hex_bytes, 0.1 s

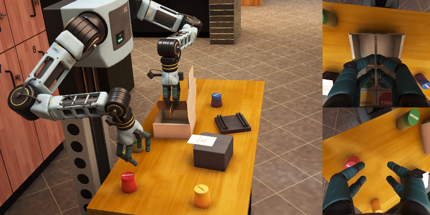R -132 686 1086, 14 96 26, 62 -29 73, 48, tips 19 -32 131, 19 32 131, -19 32 131, -19 -32 131. L -8 666 1414, 0 100 0, 21 0 98, 0, tips 19 5 130, 19 -7 131, -19 -7 130, -19 6 130. Base. Camera 791, -3 44 90, 100 8 0

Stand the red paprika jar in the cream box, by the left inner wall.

80476C80988B7C27A1929800800800800800800800800800800800800800800800800800800FFF800800800800800800800800800800800800800800800
